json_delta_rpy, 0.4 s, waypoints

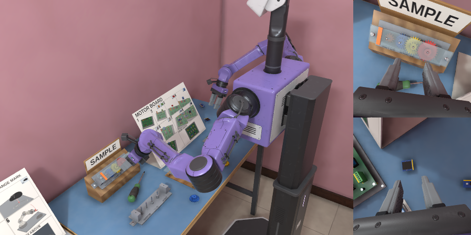R 500 -260 87, 14 38 -92, 95 -30 2, 39. L 448 464 136, 62 16 -77, 25 -97 0, 45. Base. Camera -429 1110 987, 57 -64 -51, -76 -65 -4

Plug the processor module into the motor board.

{"right": {"position": {"x": 47.2, "y": -21.6, "z": -0.2}, "rotation": {"roll": 2.9, "pitch": -3.6, "yaw": -29.5}}, "left": {"position": {"x": 0.2, "y": 0.1, "z": -0.2}}, "base": {"forward": 0.1, "left": 0.0, "turn_left": 0.0}}
